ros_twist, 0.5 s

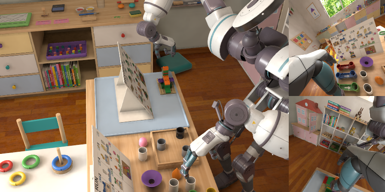R 276 -492 206, -9 -16 -98, -91 42 2, 40, tips 21 17 153, 21 101 154, 9 54 91. L 661 299 273, 0 0 -100, -100 0 0, 119, tips 22 14 152, 30 -130 154, 6 -130 154. Camera 1243 889 1255, -39 -67 -63, -85 52 -2

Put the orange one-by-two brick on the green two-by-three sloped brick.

right_twist: {linear: {x: -0.033, y: -0.057, z: 0.104}, angular: {x: 0.00, y: 0.00, z: 0.00}}
right_gripper: {position: 0.053}
right_thumb: {thumb_x: -0.001, thumb_y: -0.010, thumb_z: 0.000}
right_index: {index_x: 0.000, index_y: 0.008, index_z: 0.000}
right_middle: {middle_x: 0.000, middle_y: 0.000, middle_z: 0.003}
left_twist: {linear: {x: 0.000, y: 0.000, z: 0.000}, angular: {x: 0.00, y: 0.00, z: 0.00}}
left_gripper: {position: 0.119}
left_thumb: {thumb_x: 0.000, thumb_y: 0.000, thumb_z: 0.000}
left_index: {index_x: 0.000, index_y: 0.000, index_z: 0.000}
left_middle: {middle_x: 0.000, middle_y: 0.000, middle_z: 0.000}
